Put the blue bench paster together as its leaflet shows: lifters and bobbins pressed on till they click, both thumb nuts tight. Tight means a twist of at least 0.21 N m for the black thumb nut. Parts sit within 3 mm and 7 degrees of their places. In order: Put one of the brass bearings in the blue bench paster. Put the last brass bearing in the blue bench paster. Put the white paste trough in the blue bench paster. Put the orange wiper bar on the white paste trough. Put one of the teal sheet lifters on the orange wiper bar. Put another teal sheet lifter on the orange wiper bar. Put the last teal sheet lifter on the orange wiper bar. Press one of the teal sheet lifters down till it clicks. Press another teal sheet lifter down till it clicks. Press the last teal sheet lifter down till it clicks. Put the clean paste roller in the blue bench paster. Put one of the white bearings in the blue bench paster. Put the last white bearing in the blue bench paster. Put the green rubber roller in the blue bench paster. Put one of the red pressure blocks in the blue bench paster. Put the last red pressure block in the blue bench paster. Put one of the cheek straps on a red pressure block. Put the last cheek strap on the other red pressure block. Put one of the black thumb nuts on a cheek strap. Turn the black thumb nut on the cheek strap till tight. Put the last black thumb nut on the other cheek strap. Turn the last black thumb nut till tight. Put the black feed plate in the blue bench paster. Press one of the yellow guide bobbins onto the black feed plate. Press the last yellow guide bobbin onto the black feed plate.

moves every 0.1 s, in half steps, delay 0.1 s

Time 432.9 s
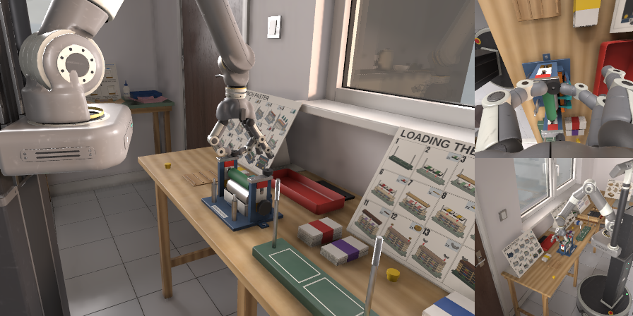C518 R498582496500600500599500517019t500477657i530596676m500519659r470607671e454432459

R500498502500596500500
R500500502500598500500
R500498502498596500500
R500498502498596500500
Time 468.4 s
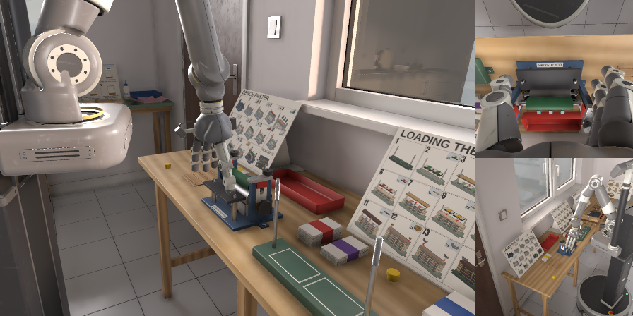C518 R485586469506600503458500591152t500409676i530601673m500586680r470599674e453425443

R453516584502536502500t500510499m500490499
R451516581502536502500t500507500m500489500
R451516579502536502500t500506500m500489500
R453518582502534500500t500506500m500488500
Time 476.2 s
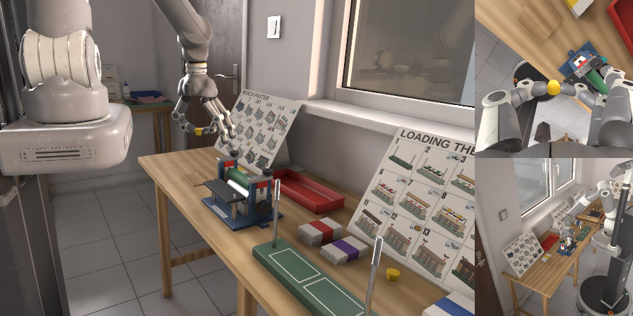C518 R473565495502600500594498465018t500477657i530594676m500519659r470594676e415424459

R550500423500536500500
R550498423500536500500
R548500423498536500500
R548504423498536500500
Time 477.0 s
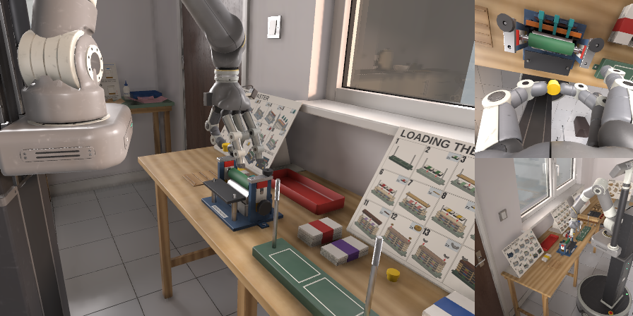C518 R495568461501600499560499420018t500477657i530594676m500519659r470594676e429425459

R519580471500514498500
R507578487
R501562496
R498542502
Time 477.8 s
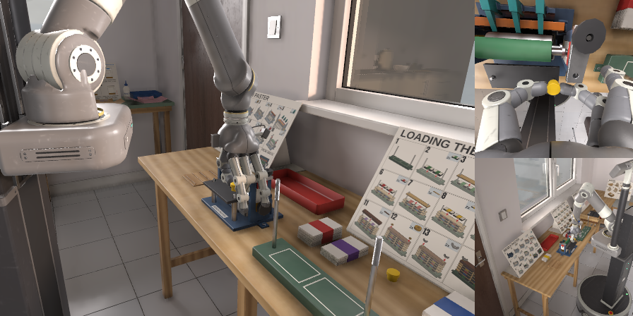C518 R499591453501600499550498413018t500477657i530594676m500519659r470594676e450437469

R500500500
hold
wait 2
R498506500498500500500
R498514500
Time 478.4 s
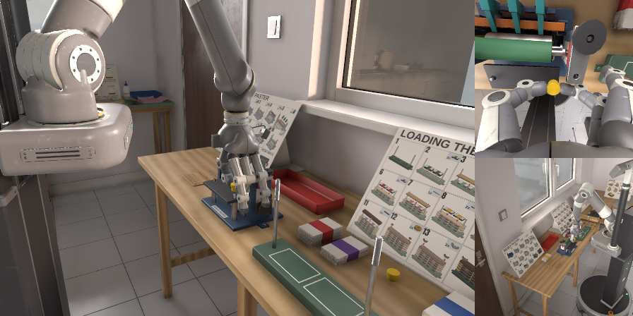C518 R499591453501600498550498413018t500477657i530594676m500519659r470594676e450437469

R498516500498500498500
R498514500
R498514500
R500516500
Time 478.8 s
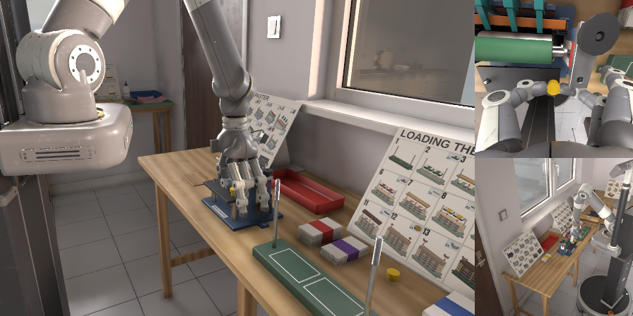C518 R499595453502600497549497413018t500477657i530594676m500519659r470594676e453439470

R502516500
R500512500
R500510500
hold
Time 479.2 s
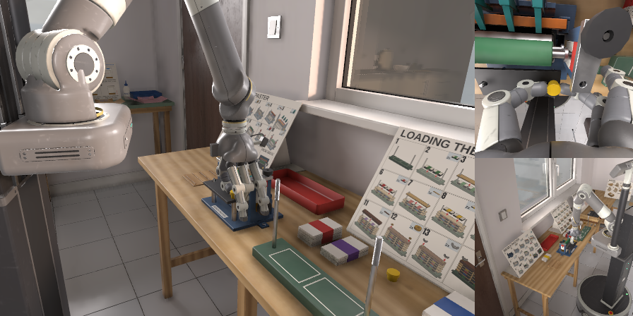C518 R499597453502600497549497413018t500478656i530594676m500519658r470594676e455440471

hold
R500502500
R500496500
R500494500
R500494500
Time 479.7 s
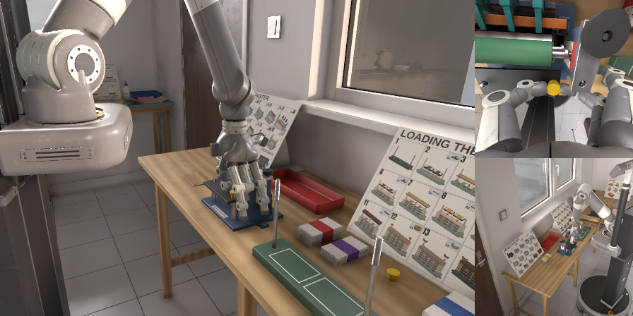C518 R499596453502600497550497413018t500478656i530594676m500519659r470594676e454440470

Rt500511495m500481489
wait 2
Rt500506497m500490495
Rt500500499m500499500
Rt500498500m500501500
R500496500t500497500m500502500
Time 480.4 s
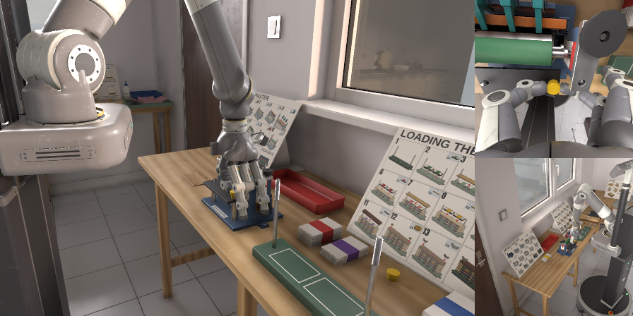C518 R499596453502600497549497413020t500476657i530594676m500520660r470594676e454440470

R500488500t500496500m500503499
R500478500t500492501i500509496m500508499r500509496
R498472500t500494500i500519490r500516492
R498470500i500518490m500506500r500521488
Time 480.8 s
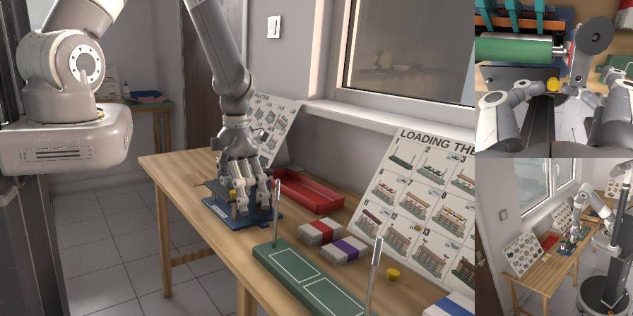C518 R499592453502600497550497413031t500471658i530599674m500525659r470599674e451438470

R500476500t500499500i500516489m500502501r500519488
R500484500500500502500i500513490r500514489
Rr500509493
R500498500i500506495
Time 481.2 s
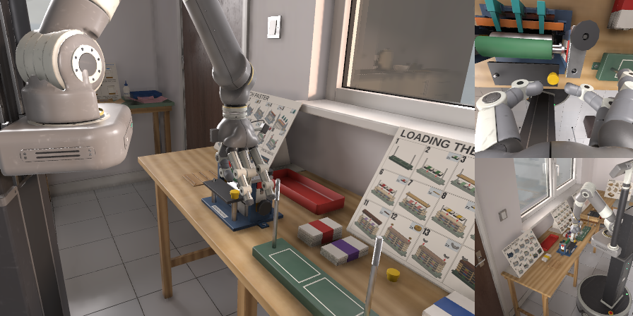C518 R499587453502600498549497413037t500469657i530619661m500529660r470620661e447435468

Ri500504497r500503498
hold
Rt500499501
Rt500493508m500507507
Rt500475518m500526517
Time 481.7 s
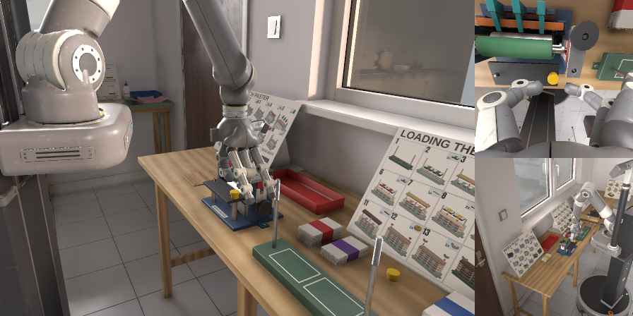C518 R499587453501600497549497413037t500468658i530625657m500529660r470624657e446435468

Rt500453519m500547518
Rt500450511m500552510
Rt500465503
Rt500482499m500517498
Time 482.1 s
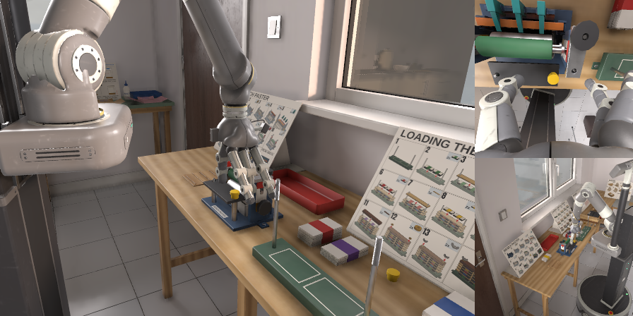C518 R499587453501600497549497413136t500422679i530625657m500581680r470624657e447435468

Rt500490498
hold
R500498500t500501499m500496500
R500482500t500511499m500489500
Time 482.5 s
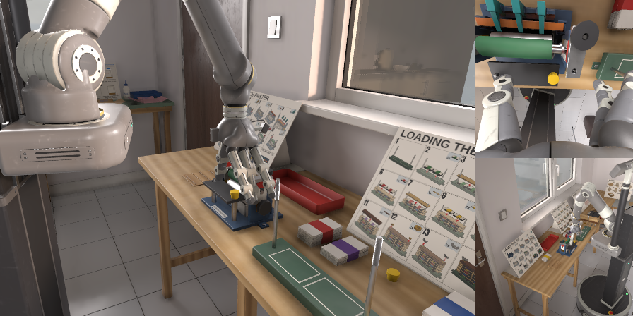C518 R499587453501600497549497413152t500408677i530625657m500590678r470624657e447435468

R500462500m500489500
R500436500t500509499m500490499e446472484
R502416498t500508499m500490499
R510408492498506500500t500507500m500489500
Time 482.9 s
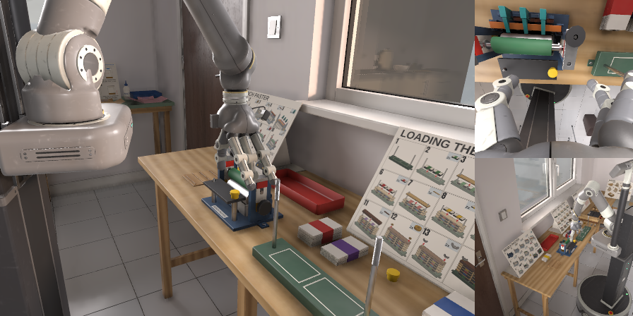C518 R499576453502600498550497413132t500420676i530625657m500576678r470624657e439431465

R523410481498512502500t500507500m500488500
R545430465500522502500t500507500m500488500
R562452450498530502500t500507500m500488500
R570472444498534502500t500508499m500488500
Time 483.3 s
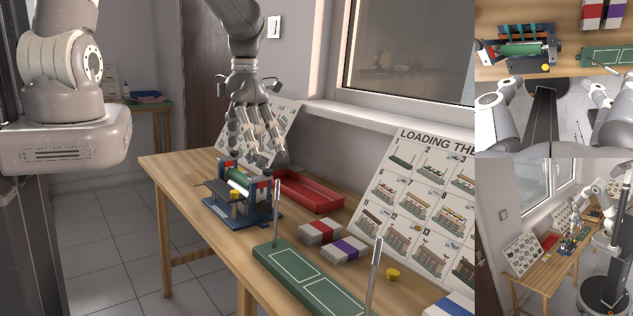C518 R506559447502600498538497407110t500429676i530625657m500562678r470624657e431424457

R570486444498534500500t500508499m500488500
R568496444498536500500t500508500m500488500
R568500444500536500500t500509500m500488500
R570500444500534500500t500510500m500488500
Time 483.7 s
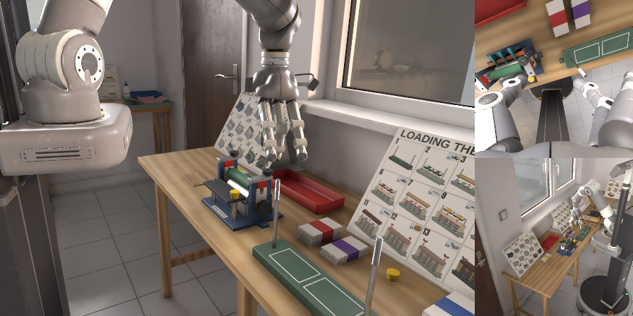C518 R523556433500600496508496400084t500438676i530625657m500546678r470624657e447432463

R568500444498534500500t500510500m500488500
R568500444498534498500t500510500m500488500
R568498444498534498500t500511500m500495500
R568498444498534498500t500512500m500495500
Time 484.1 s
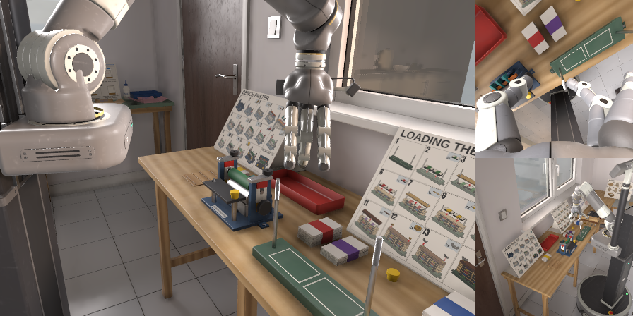C518 R537556422498600496484496401062t500448676i530625657m500533678r470624657e459438464

R568502444498534498500t500512500m500496500
R570506444500534498500t500512500
R572512444500534498500t500512500m500498500
R573526447498532500500t500503499i500499501m500495499
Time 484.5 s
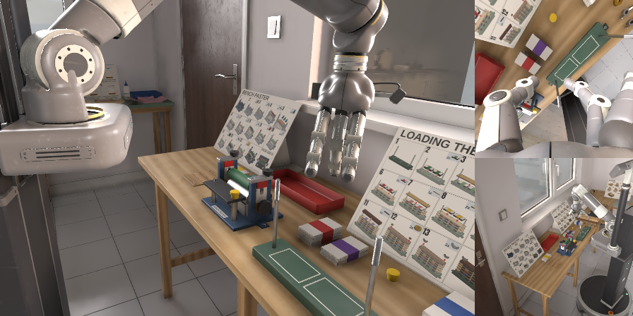C518 R552557409497600496458495409045t500461676i530625657m500529678r470624657e475449462

R575542451498528500500t500508498i500495505m500485496r500497503e577576476
R570562460500522498500t500502500i500501500m500498500r500500499
R562576471501516496500t500509499i500497502m500493498r500498502
R551586485499508496500t500502501i500502498m500509502r500502498
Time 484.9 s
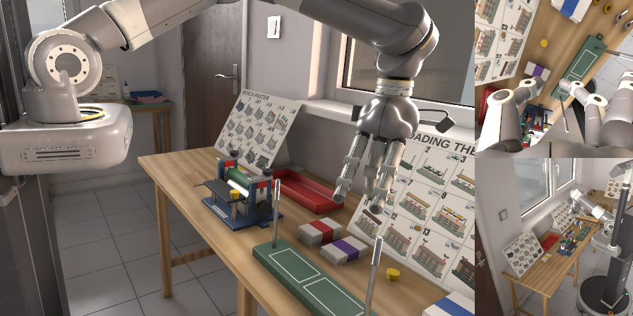C518 R568568399495600496441494419031t500467675i530623658m500522677r470622659e492465456

R544590494i500502498
R539590499i500503497
R535582498500500498500t500499500i500505496r500503497
R529570498i500505496
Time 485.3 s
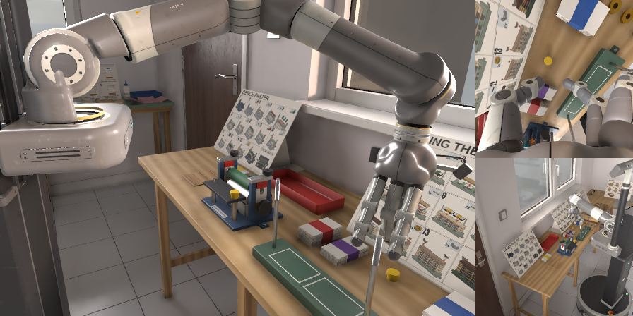C518 R578588397495600496439494421036t500469676i530620661m500528678r470622660e502481450

R523556499
R512538501i500503497
R504524501
R502510502
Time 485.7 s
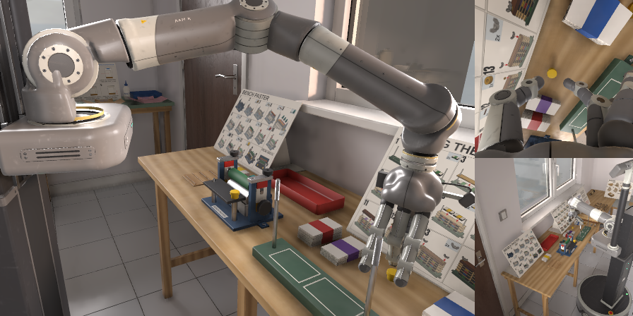C518 R582599397496600496439494421037t500469676i530625657m500529678r470622659e507491446

R502504500
hold
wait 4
R500500502
hold
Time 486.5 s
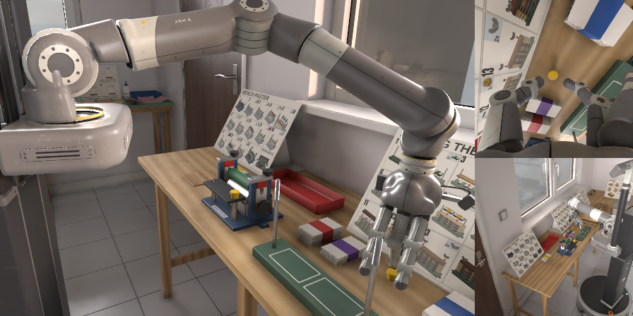C518 R582600397496600496439494421037t500469676i530625657m500529678r470622659e507492447

hold
hold
R498514502
R498528502
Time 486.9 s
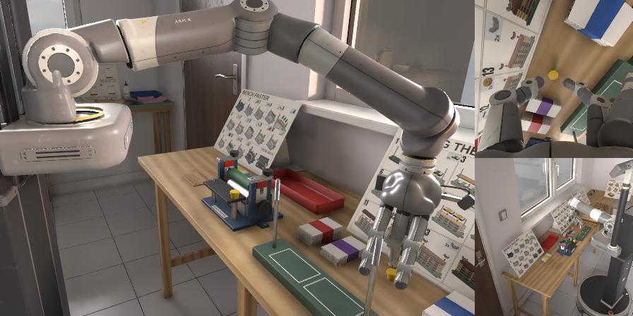C518 R582601397496600496439494421037t500469676i530625657m500529678r470622659e507492447

R498536502
R500536500e501524504
R498528500e503524503
R500520500500500498500t500504500m500496500r500502498
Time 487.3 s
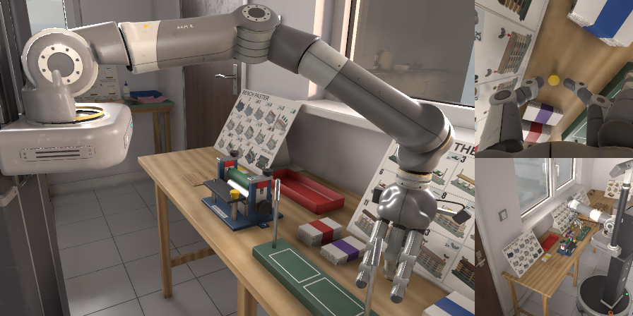C518 R582609398496600496439494421037t500469676i530625657m500529678r470622659e508497447

Rt500512500m500488500
hold
Rt500503500i500499501m500495499
Rt500508497i500494505m500486495r500500499
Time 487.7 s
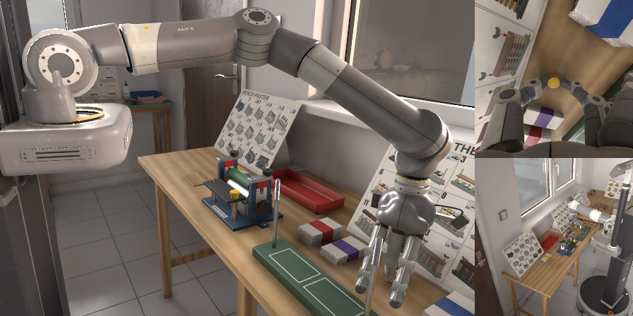C518 R582610398497600496439495421021t500477676i530625657m500521679r470621660e508498447

Rt500515493i500493506m500475488r500497502
Rt500520491i500493506m500470486r500494505
R500492500i500492506r500494504
R500482500t500520492i500492506m500470486r500496503
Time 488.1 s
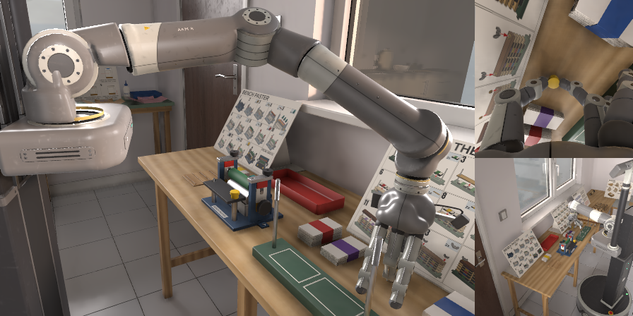C518 R582610398497600496439495421018t500478675i530618663m500519677r470614666e508498447

R500474500i500492506r500496503
R500470500i500492505r500494504
R500474500i500492505r500497502
R498484500i500492505
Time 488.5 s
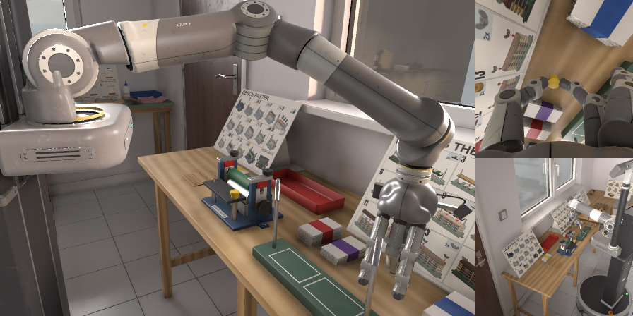C518 R582603398497600496439495421018t500478675i530607670m500519677r470607671e507494447

R500494500i500492504r500498501
R500498500
hold
Ri500496502r500497501
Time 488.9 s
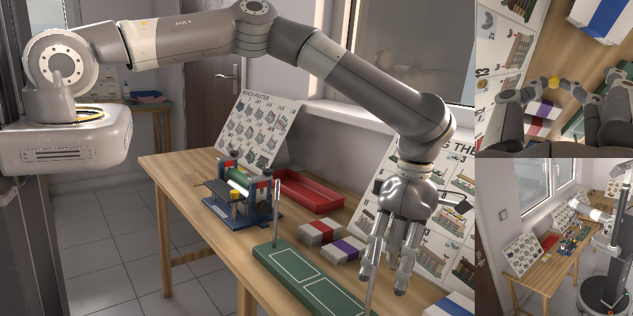C518 R582603398497600496439495421018t500478675i530599674m500519677r470605672e507493448

R500496500
R494482501i500496502r500496502
R487464501r500495503
R479440503
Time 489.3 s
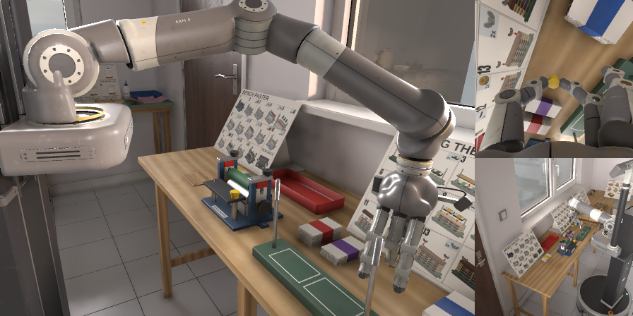C518 R580599398497600496439495421018t500478675i530595676m500519677r470601674e506490449

R470420504
R467406503
R465402502
R464404506e463438520
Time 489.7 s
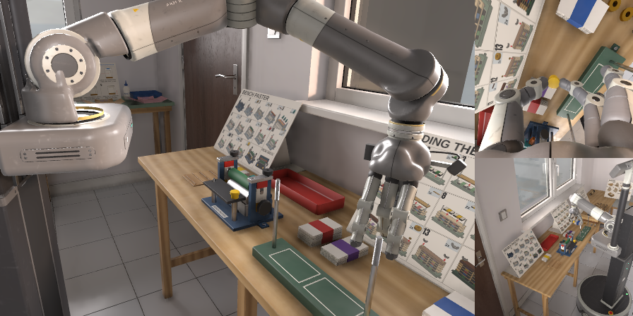C518 R574582398498600496439496421018t500478675i530595677m500519677r470598676e501478452

R459406511500498502500
R450412522500492502500
R442422532499486504500
R434440549499480504500
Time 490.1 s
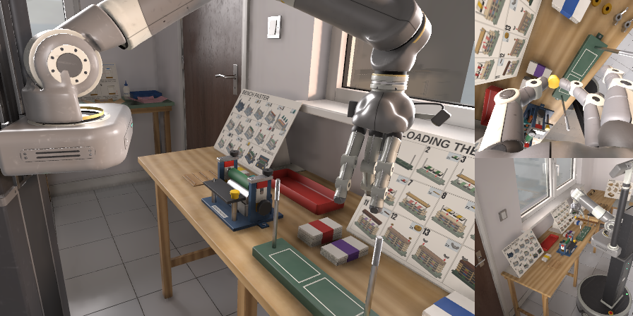C518 R564562402499600496442496418018t500478675i530595677m500519677r470598676e490462457

R429460560500476502500
R425476567500472502500
R425490571500470502500
R426498574500470502500
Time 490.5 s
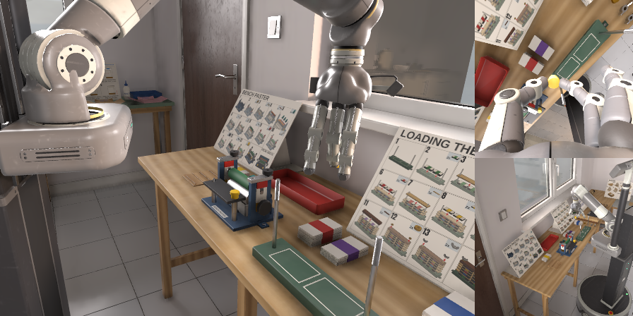C518 R548554415500600495459495409018t500478675i530595677m500519677r470598676e473448464

R426500576500470502500e418464527
R426500576500470502500
R426500576500468502500
R426500574500468502500
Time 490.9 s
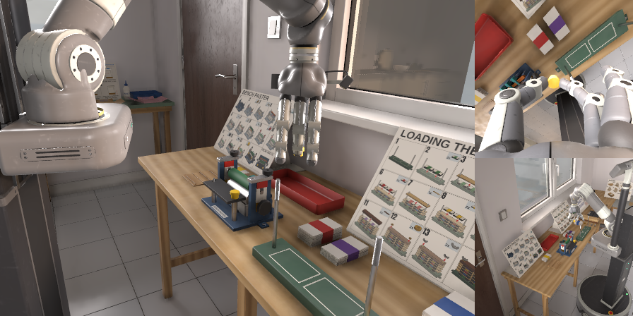C518 R532554432501600495482495402018t500478675i530595677m500519677r470598676e453439469

R427500572500470502500
R426500574500470502500t500517493m500474488
R426500574500470500500t500515494i500499500m500477490
R426500574500470500500t500513496m500481493
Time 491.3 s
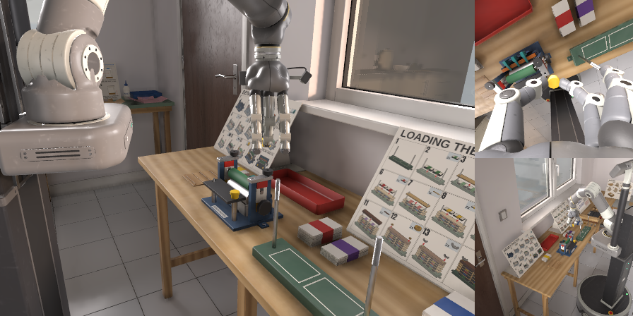C518 R515554449502600494506494400018t500478675i530595677m500519677r470598676e435431468

R426500574500470502500t500508498i500499500m500487496
R428502574500470502500
R428506572500470502500t500511496i500501500m500483494
R427516570500470500500t500509497m500486495
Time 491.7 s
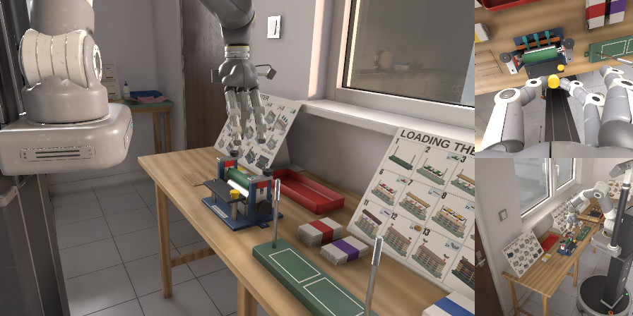C518 R499554465504600495529494405019t500477676i530593677m500520678r470598676e418427464

R432530567500472500500t500510496m500485494
R447556554502478502500r500500499e486514524
R463578539502484502500t500512496m500482493
R481588520502492500500t500514495m500479491
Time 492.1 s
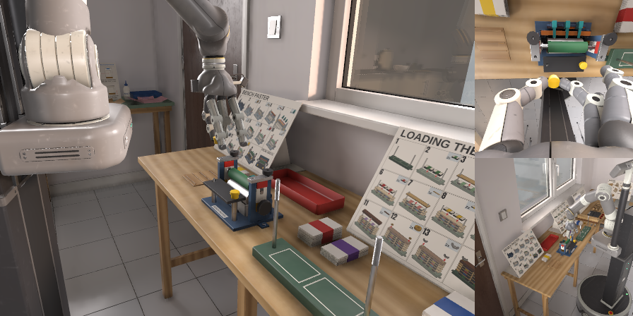C518 R485564478505600495547493412019t500478675i530594677m500520678r470597675e410428466

R492586506t500516494m500476490r500497501
R500576498502500500500t500518493m500473488
R503560497t500520492m500470486
R500540498
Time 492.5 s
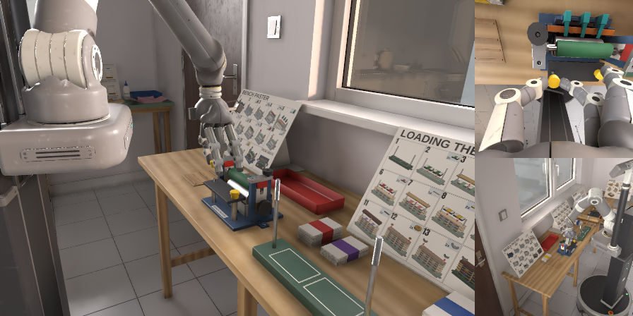C518 R483582480504600495550493413018t500478675i530594677m500520678r470595676e417436477

R500524498
R500512498
R500504500t500514494i500499500m500477490r500499501
R500500500t500509497i500498501m500486495r500498501
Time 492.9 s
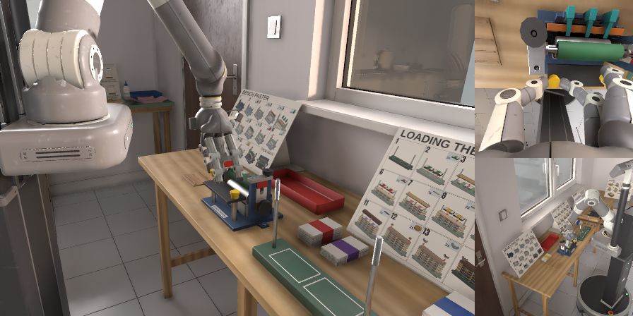C518 R483587480505600496550494413018t500478675i530594677m500520678r470594676e421438480

Rt500508497i500499500
Rm500486495r500499500
Ri500501499r500501500
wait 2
R500506498500500502500
R498512498497500503500
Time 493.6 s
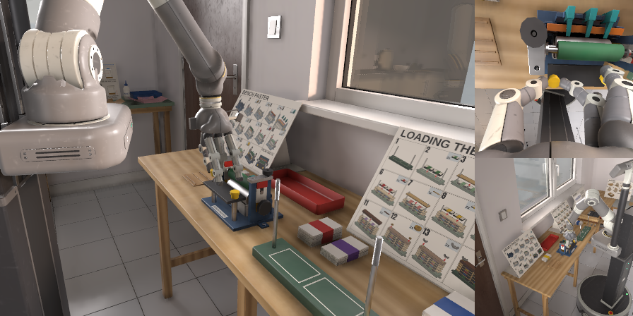C518 R483587480505600496549494413019t500478675i530594676m500520678r470594677e421438480

R498514498
R498514500
R500514500
R502514500
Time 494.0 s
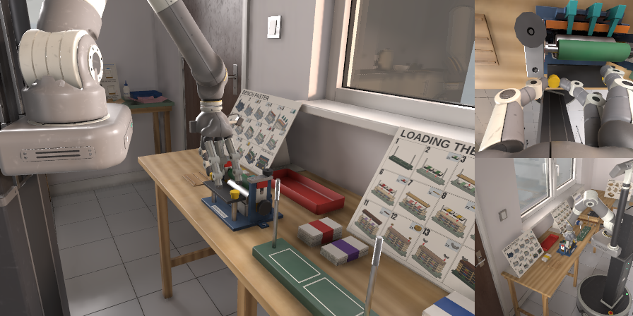C518 R483590480503600494550493413019t500478675i530594676m500520678r470594677e424441483

R500514500
R500514500t500510497m500485495r500500499
Rt500511496i500501500m500481493
Rt500513495m500478491
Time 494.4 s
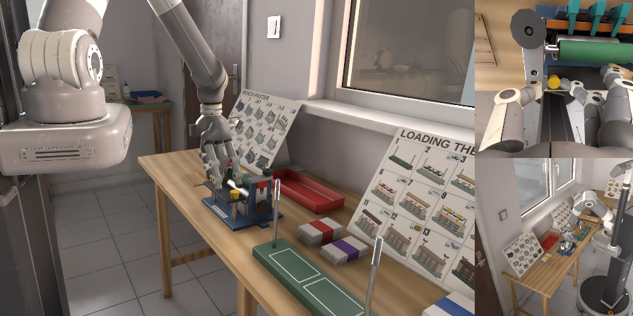C518 R483592480503600495550494413019t500478675i530594676m500520677r470594677e425442484

Rt500515495m500475490
Rt500517494m500472488
Rt500519492m500470486
R500502498
R500496498t500519493
R500494500
